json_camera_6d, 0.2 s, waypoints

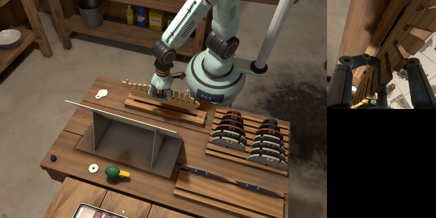R -9 -51 1235, -4 65 76, -30 72 -63, 4, tips 0 -13 133, 5 6 131, -6 6 131. Base. Camera 1882, 2 -63 -77
{"arm": {"position": [-0.009, -0.051, 1.235], "rotation": [0.954, 0.250, -0.164, -0.297, 0.718, -0.629], "gripper": 0.004, "thumb": [0.000, -0.013, 0.133], "index": [0.005, 0.006, 0.131], "middle": [-0.006, 0.006, 0.131]}, "base": [0.000, 0.000, 0.000]}

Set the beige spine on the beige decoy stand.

{"arm": {"position": [-0.008, -0.045, 1.243], "rotation": [0.957, 0.240, -0.164, -0.289, 0.717, -0.635], "gripper": 0.000, "thumb": [0.000, 0.003, 0.121], "index": [-0.010, -0.006, 0.115], "middle": [0.008, -0.005, 0.116]}, "base": [0.000, 0.000, 0.000]}
